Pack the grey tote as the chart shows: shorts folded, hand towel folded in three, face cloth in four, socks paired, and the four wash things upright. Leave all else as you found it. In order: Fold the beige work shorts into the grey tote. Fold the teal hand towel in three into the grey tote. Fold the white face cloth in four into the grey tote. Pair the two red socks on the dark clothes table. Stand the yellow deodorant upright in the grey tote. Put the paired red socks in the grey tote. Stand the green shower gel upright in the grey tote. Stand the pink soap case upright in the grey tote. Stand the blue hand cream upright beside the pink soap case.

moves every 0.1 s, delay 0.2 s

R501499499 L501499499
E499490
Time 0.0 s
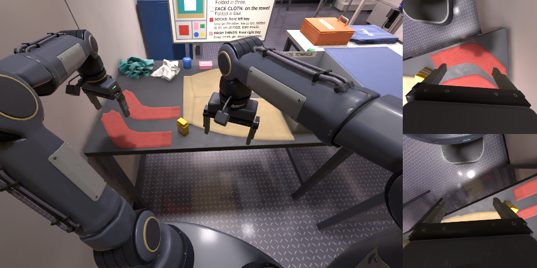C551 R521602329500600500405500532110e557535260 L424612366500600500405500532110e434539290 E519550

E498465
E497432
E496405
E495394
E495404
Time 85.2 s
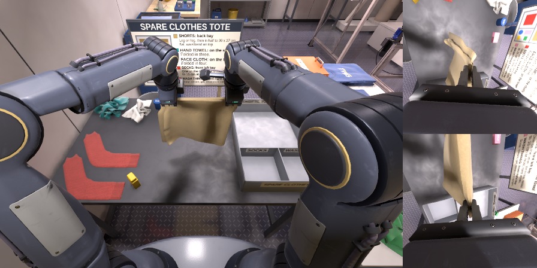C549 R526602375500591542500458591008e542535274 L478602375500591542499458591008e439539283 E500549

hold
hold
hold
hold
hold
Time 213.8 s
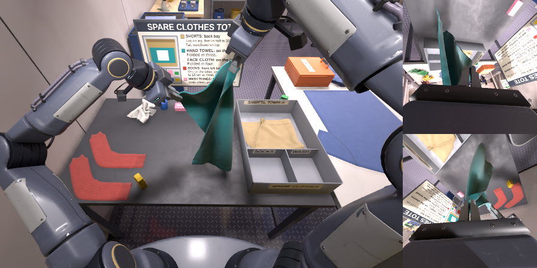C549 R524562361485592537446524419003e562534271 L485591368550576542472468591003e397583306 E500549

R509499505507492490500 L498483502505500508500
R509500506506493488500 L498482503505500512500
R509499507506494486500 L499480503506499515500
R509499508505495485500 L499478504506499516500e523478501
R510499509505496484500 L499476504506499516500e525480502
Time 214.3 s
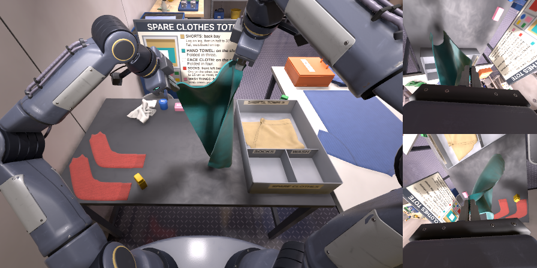C549 R529562364495588547466543416003e563534269 L483582370536580548479457588003e403573305 E500549

R511500511505496484500 L499475505506499515500
R511500511505496484500e489500502 L499473505507499516500
R511499511506496484500 L499472505507499516500
R510498511505496485500 L499473505506499515500
R507499507503497491500 L500482503504500509500
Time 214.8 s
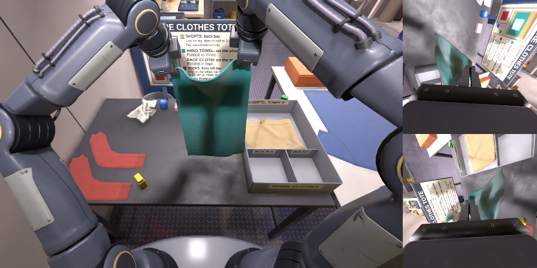C549 R534562370516582555488557419003e559534270 L482569373512581557493443582003e417561305 E500549

L500493500502500503500
hold
L500499498500500500500
hold
L501500499
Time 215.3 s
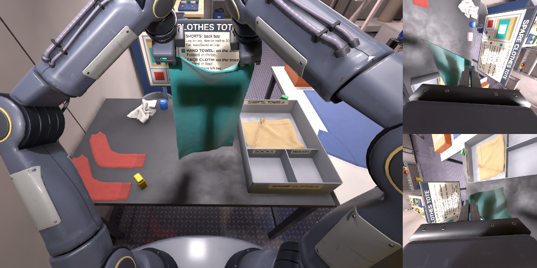C549 R537562374524577560499562421003e557534270 L482562374500579562500438579003e424556304 E500549

hold
hold
hold
hold
hold
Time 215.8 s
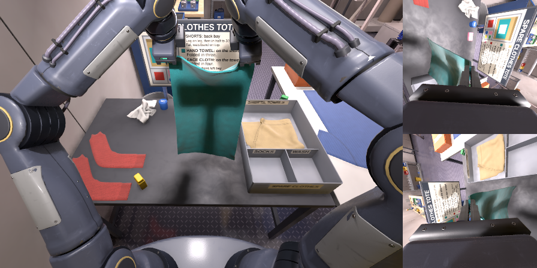C549 R537562374524577560499562421003e558534270 L482562374500579562500438579003e424556304 E500549

hold
hold
hold
hold
hold
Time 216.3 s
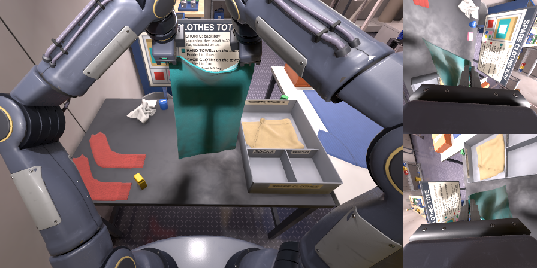C549 R537562374524577559499562421003e558534270 L482562374500579562500438579003e424556305 E500549

hold
hold
hold
hold
hold
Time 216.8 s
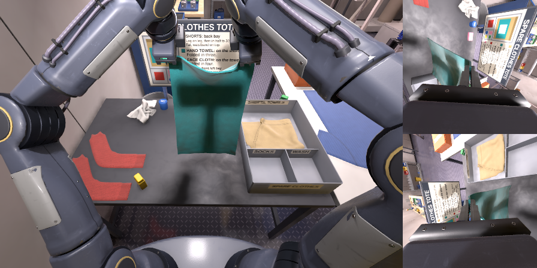C549 R537562374524577559499562421003e558534270 L482562374500579562500438579003e424556305 E500549

hold
hold
hold
hold
hold
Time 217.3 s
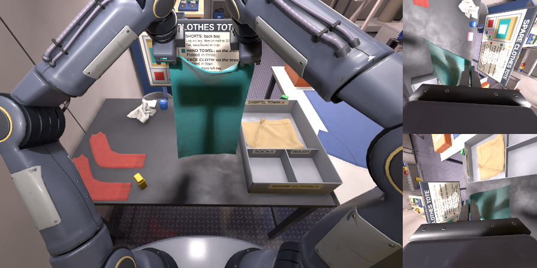C549 R537562374524577559499562421003e558534270 L482562374500579562500438579003e424556305 E500549

hold
hold
hold
hold
hold
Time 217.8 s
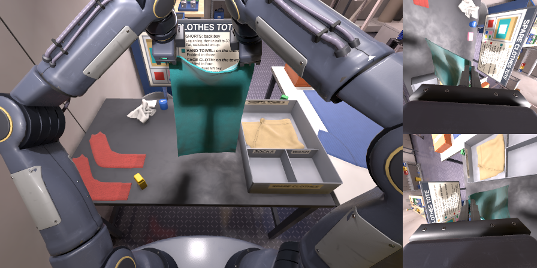C549 R537562374524577559499562421003e558534270 L482562374500579562500438579003e424556305 E500549

hold
hold
hold
hold
hold
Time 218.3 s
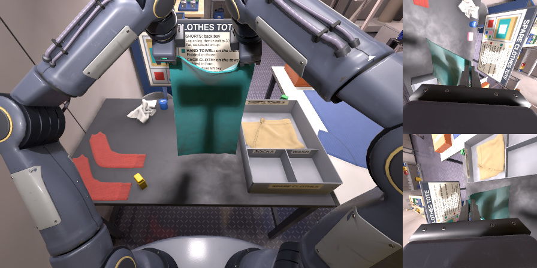C549 R537562374524577559499562421003e558534270 L482562374500579562500438579003e424556305 E500549

hold
hold
hold
hold
hold
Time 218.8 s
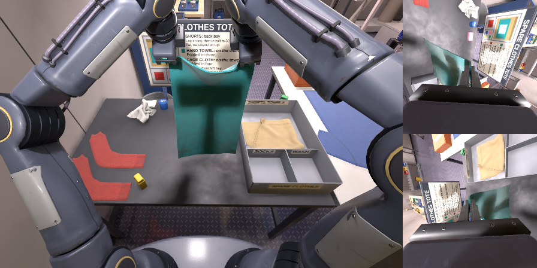C549 R537562374524577559499562421003e558534270 L482562374500579562500438579003e424556305 E500549

hold
hold
R507494500502500499500 L504493499502500500500
R513488501504500499500 L509487500504500500500
R517485500505500500500 L511485501505500501500
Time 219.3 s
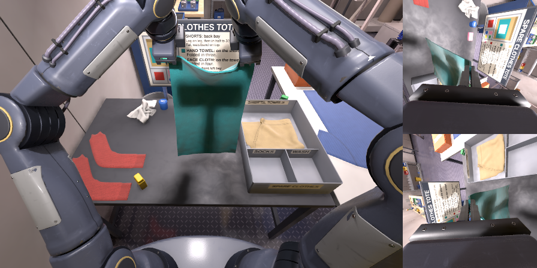C549 R537562374524577559499562421003e558534270 L482562374500579562500438579003e424556305 E500549

R517485500505500500500 L511485501505500501500
R516485501505500500500 L510485501506500500500e510499503
R515485502505500500500 L509485501506500500500e509499503
R516485501505500500500 L510486502505500500500
R516485501505500500500 L511485501505500500500
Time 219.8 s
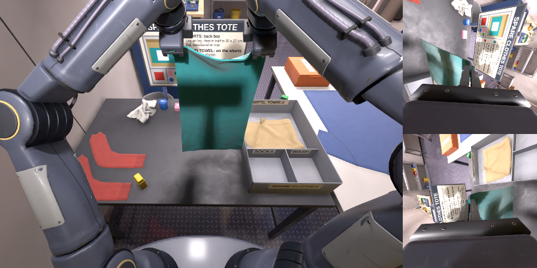C549 R544555375525572565499567426003e562534268 L487555375500574568500432574003e429554305 E500549

R516485501505500500500 L510485501505500500500
R514486500505500500500 L509486501505501500500
R508491500 L505491500
R503497499 L501497499502500500500
L499499499
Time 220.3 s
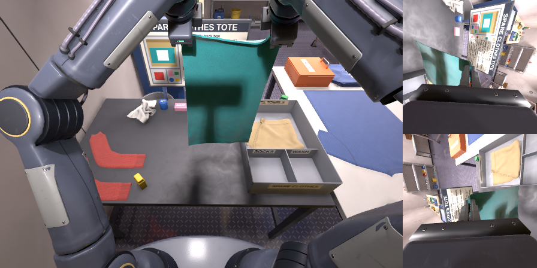C549 R553548376524566571499574432003e566534265 L492548377500568574501426568003e435553305 E500549

hold
hold
hold
R499499499
L499499498
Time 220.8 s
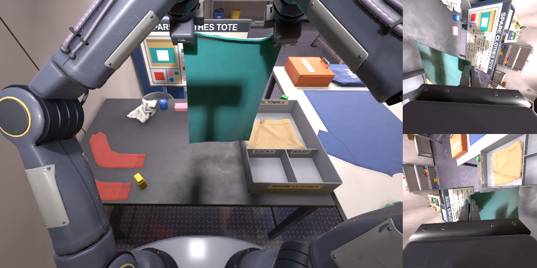C549 R554547376524565572499574433003e566534265 L493547377500567575501425567003e435553305 E500549

R499499498
hold
hold
hold
B501498500
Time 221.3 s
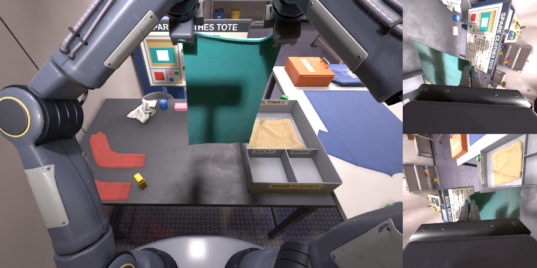C549 R553547376524565572499574433003e566534265 L493547377500567575501425567003e435552305 E500549

B505491500
L500499500500500500500 B510482500
L503500501 B515471500
B520463499
B525455499
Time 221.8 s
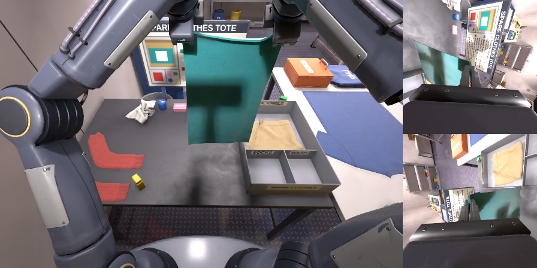C549 R553547376525565572499574433003e567534265 L493547377501567575501425566003e436553305 E500549

B528449500
B530444500
B532441499
B531442499
B530444500
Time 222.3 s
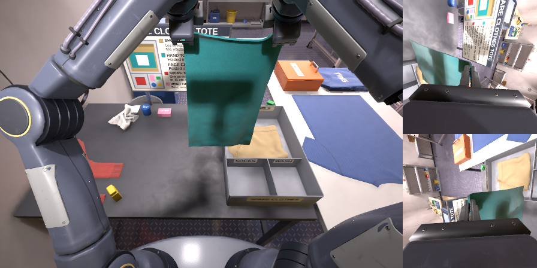C549 R553547376525565572499574433003e567534265 L493547377500567574501426567003e436553305 E500549

B528448500
B526453499
B523459499
R498499499 B518467500
B512478500
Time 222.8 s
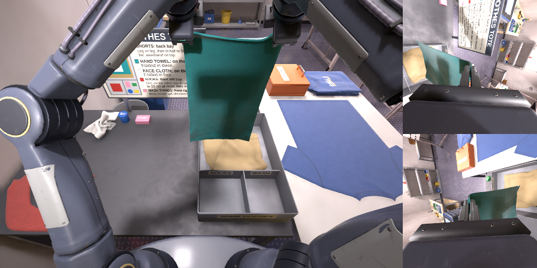C550 R553547376524565572499574433003e566534264 L492547377500567574501426567003e434552304 E500549

R495498496501500499500 B507488500
hold
hold
hold
hold
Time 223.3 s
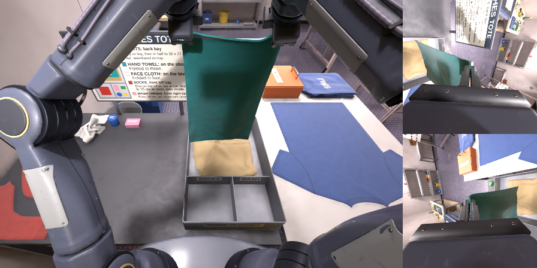C550 R553547376525565572500574433003e566534264 L492547376500567574501426567003e434552304 E500549

hold
R500499499
hold
hold
hold
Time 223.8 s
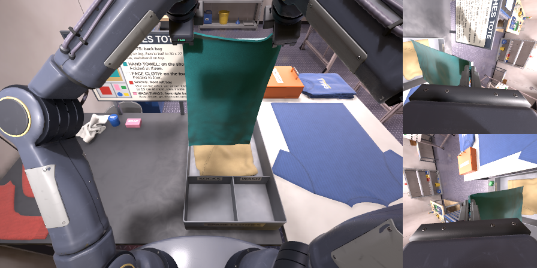C549 R553547376525565572500574433003e566534264 L493547377500567574501426567003e435553305 E500549

R500499500 L500499500
R504499508501500500500 L503499508501500500500
R507500517502500500500 L507500517502500500500
R509500522503500500500 L509500521503500500500
R508500521503500500500 L508500520503500500500
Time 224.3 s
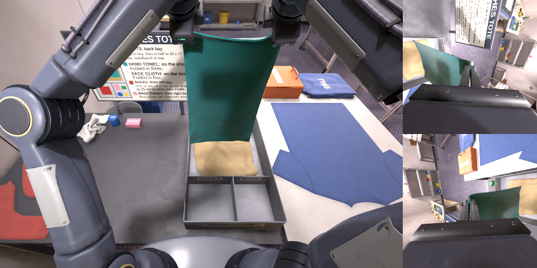C549 R554547378525565572500575433003e566534266 L493547378500567575501425567003e436553306 E500549

R508499519503500500500 L507499518503500500500
R507499518503500500500 L506500517503500500500
R507500518503500500500 L506500517503500500500
R506500517503499500500 L506501517503500500500
R506501516503499499500 L505501516503499500500e512508509
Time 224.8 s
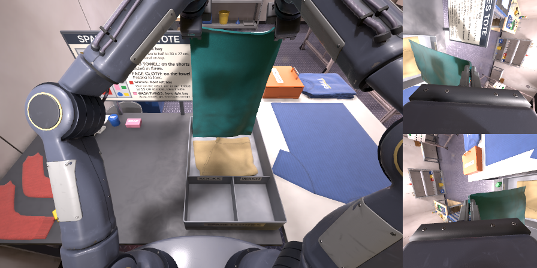C549 R558548389525562575499577437003e562535273 L497547389500563577501423563003e443555309 E500549

R505501514503500500500 L504501513503499500500
R504501513503500500500 L504501512503500500500
R502501511503500500500 L503501511503500500500
R502501509503500500500 L501502509503500500500
R501502508 L501502508503500500500
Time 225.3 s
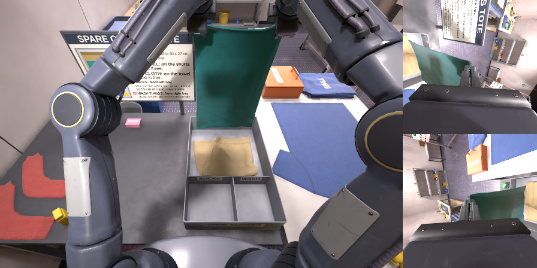C550 R561549398524558578500580440003e561536278 L500549398500560580500420560003e449558312 E500549

R500503507 L500504507
R500505506501500499500 L500506506
R500508505 L499508506
R499511505501500500500 L499511505
R499514505 L499514505
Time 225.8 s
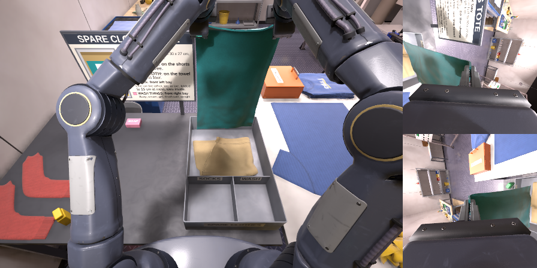C550 R562551403524556579500582442003e560537281 L501551403500557582500418557003e449560314 E500549

R499516505 L499517504
R500519504 L500519504
R500520503 L500520503e491510507
R500522502 L499522502
R500523501 L499523502
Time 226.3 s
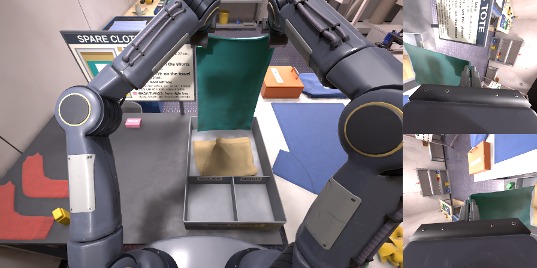C550 R562559407524556580500582443003e559538283 L501559407500557582500418557003e446562316 E500549

R500524500 L499524501
R499522500 L499522500
R499513499 L500514499
R500504499
hold
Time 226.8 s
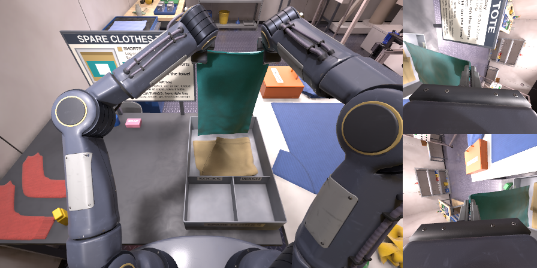C550 R562572408524555580500582443003e559538283 L501572408500557582500418557003e440566319 E500549

R500499498
hold
R500499497 L499499497
R500500490 L499500490
R500503483 L499502484e491500498
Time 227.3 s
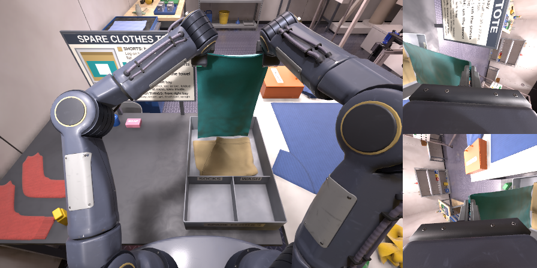C550 R562573408524556580500582443003e559538283 L501573408500557582500418557003e440566319 E500549

R499506484500500500500 L499506484
R499509489499500500500 L499510489499500500500
R500512492498500500500 L500512492
R500512491 L500512491499500500500
R500509488498500500500 L500509488498500500500
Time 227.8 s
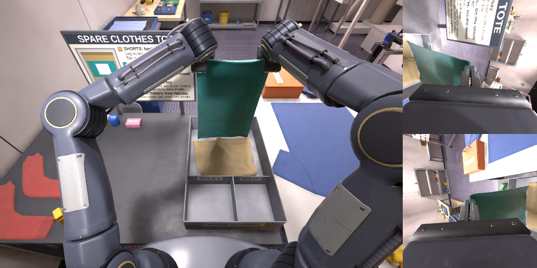C549 R562576402524556579500582442003e560536279 L501576402500558582500418558003e436566318 E500549

R500506485498500500500 L500506485
R500504482498500500500 L500504482498500500500
R500504479498500500500 L499503480497500500500e494499497
R500504478497500500500 L500503478e494499497
R499503478 L499504478498499500500e494497496
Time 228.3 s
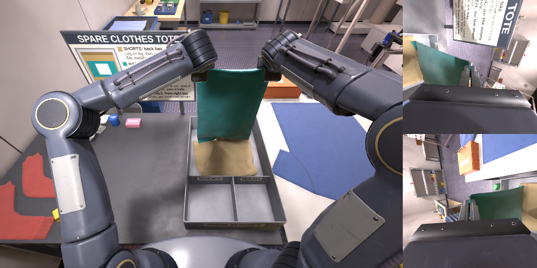C550 R562581396524559577500580439003e562535274 L501581396500560580501420560003e433565316 E500549

R499504478498500500500 L499505479498500500500
R500505479497500500500 L500505479497500500500
R500507481497500499500 L500507481497500500500
R500508482496501500500 L500508482496500500500
R500509483496501500500 L499509483496500500500
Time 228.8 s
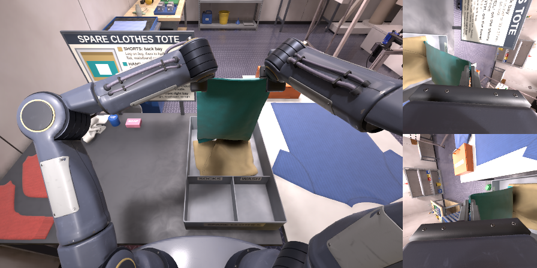C549 R562584385524562575500577436003e567534266 L501584385500564577500423564003e429563314 E500549

R499511483496500500500 L500511483496500500500e496502500
R499512483496500500500 L500512483496500500500e497503502
R500513483496500500500 L500513483496500500500e497503501
R500514484496500500500 L499514484496500500500
R500515484496500500500 L499515485496500500500
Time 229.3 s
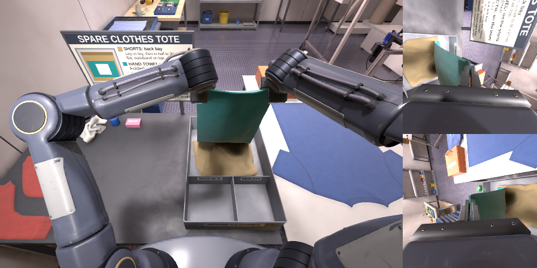C549 R562590376524567570500572431003e571534262 L501590376500569572500428569003e427563313 E500549

R500514485496500500500 L500515485496500500500
R500514487496500500500 L500515486496500500500
R499516487495500500500 L500516487495500500500
R499517488495500500500 L500516488494500500500
R500517489495500500500 L500517489494500500500e499507506
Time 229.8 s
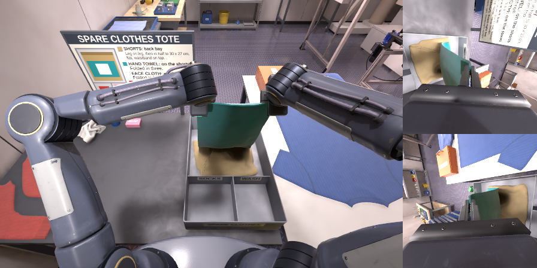C549 R562598369524572565500567426003e573535259 L501598369500574568500432574003e425564312 E500549

R500518489494500500500 L499518489495500500500e498508506
R500519490494500500500 L499520490495500500500e499508506
R500519490495500500500 L500519491494500500500
R500511494497500500500 L500510495
L499503497
